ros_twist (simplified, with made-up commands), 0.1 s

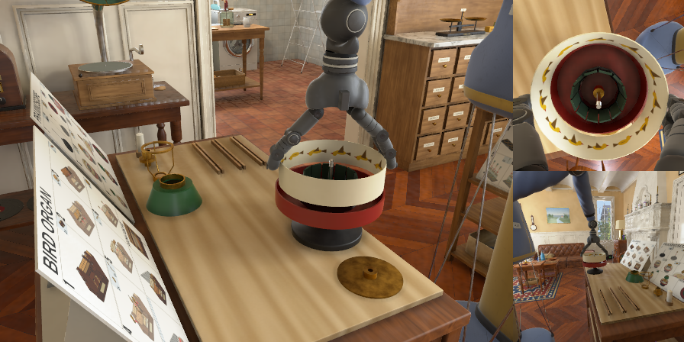R 689 71 160, 1 0 -100, -97 23 -1, 152, tips 0 -112 163, 15 111 164, -15 111 164. Camera 1069 731 493, -30 -86 -42, -94 33 0

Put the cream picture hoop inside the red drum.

twist: {linear: {x: -0.005, y: -0.005, z: -0.036}, angular: {x: -0.09, y: -0.03, z: 0.00}}
gripper: {position: 0.152}
thumb: {thumb_x: 0.000, thumb_y: 0.000, thumb_z: 0.000}
index: {index_x: 0.000, index_y: 0.000, index_z: 0.000}
middle: {middle_x: 0.000, middle_y: 0.000, middle_z: 0.000}
